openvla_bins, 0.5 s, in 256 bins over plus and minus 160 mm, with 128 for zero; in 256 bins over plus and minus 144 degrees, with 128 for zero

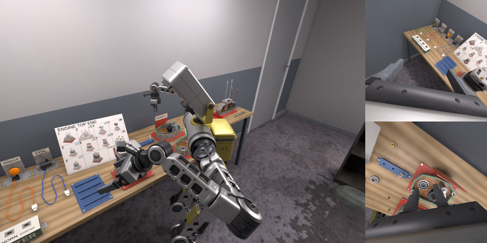R -221 -80 1575, -4 88 46, 10 -46 88, 35. L -239 182 643, -83 43 34, 11 -47 88, 110. Base. Camera 893, 4 -88 -47

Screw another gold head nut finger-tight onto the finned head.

127 128 127 128 128 128 81 129 128 127 128 128 128 255 103 126 135
